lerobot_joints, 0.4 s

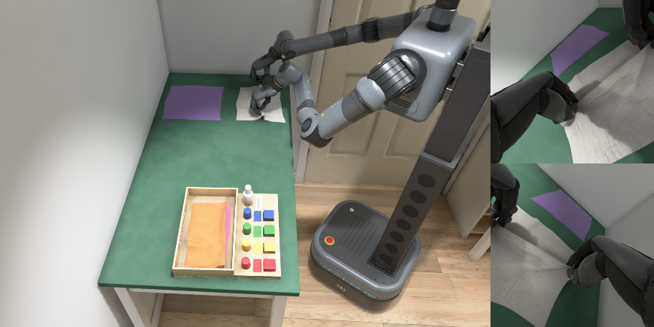R joints 55 27 -62 65 56 -43 11, 701 -43 49, -1 0 -100, 80 60 -1, 0, tips 18 46 120, 25 60 124, 6 61 124, -13 56 121. L joints 30 19 -50 84 -2 -89 90, 595 100 32, 0 1 -100, -80 -60 0, 0, tips 17 -46 120, 25 -59 125, 6 -56 124, -13 -52 121. Torso joints 709. Base. Camera -152 1176 1051, 42 -55 -72, -79 -61 0
{"right_j1.pos": 54.6, "right_j2.pos": 27.2, "right_j3.pos": -62.4, "right_j4.pos": 64.7, "right_j5.pos": 56.0, "right_j6.pos": -42.7, "right_j7.pos": 11.1, "right_grip.pos": 0, "right_thumb_x.pos": 17.6, "right_thumb_y.pos": 45.6, "right_thumb_z.pos": 120.1, "right_index_x.pos": 24.7, "right_index_y.pos": 60.2, "right_index_z.pos": 123.9, "right_middle_x.pos": 5.6, "right_middle_y.pos": 61.3, "right_middle_z.pos": 124.1, "right_ring_x.pos": -13.3, "right_ring_y.pos": 55.7, "right_ring_z.pos": 121.3, "left_j1.pos": 30.0, "left_j2.pos": 18.6, "left_j3.pos": -50.3, "left_j4.pos": 84.5, "left_j5.pos": -2.4, "left_j6.pos": -89.4, "left_j7.pos": 89.9, "left_grip.pos": 0, "left_thumb_x.pos": 17.4, "left_thumb_y.pos": -45.9, "left_thumb_z.pos": 120.5, "left_index_x.pos": 24.5, "left_index_y.pos": -58.7, "left_index_z.pos": 124.7, "left_middle_x.pos": 5.6, "left_middle_y.pos": -56.2, "left_middle_z.pos": 123.7, "left_ring_x.pos": -13.0, "left_ring_y.pos": -52.4, "left_ring_z.pos": 121.3, "t1.pos": 708.6, "forward.pos": 0.0, "left.pos": 0.0, "turn_left.pos": 0.0}

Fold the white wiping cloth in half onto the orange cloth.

{"right_j1.pos": 54.7, "right_j2.pos": 28.4, "right_j3.pos": -61.7, "right_j4.pos": 66.9, "right_j5.pos": 55.7, "right_j6.pos": -43.7, "right_j7.pos": 11.8, "right_grip.pos": 0, "right_thumb_x.pos": 20.7, "right_thumb_y.pos": 67.9, "right_thumb_z.pos": 107.9, "right_index_x.pos": 23.8, "right_index_y.pos": 43.7, "right_index_z.pos": 117.6, "right_middle_x.pos": 5.6, "right_middle_y.pos": 51.1, "right_middle_z.pos": 119.9, "right_ring_x.pos": -13.5, "right_ring_y.pos": 55.9, "right_ring_z.pos": 121.3, "left_j1.pos": 30.5, "left_j2.pos": 19.2, "left_j3.pos": -48.7, "left_j4.pos": 87.7, "left_j5.pos": -1.4, "left_j6.pos": -92.2, "left_j7.pos": 87.4, "left_grip.pos": 0, "left_thumb_x.pos": 21.4, "left_thumb_y.pos": -70.1, "left_thumb_z.pos": 107.3, "left_index_x.pos": 22.6, "left_index_y.pos": -39.0, "left_index_z.pos": 116.4, "left_middle_x.pos": 5.6, "left_middle_y.pos": -47.2, "left_middle_z.pos": 119.7, "left_ring_x.pos": -13.1, "left_ring_y.pos": -52.3, "left_ring_z.pos": 121.3, "t1.pos": 708.6, "forward.pos": 0.0, "left.pos": 0.0, "turn_left.pos": 0.0}
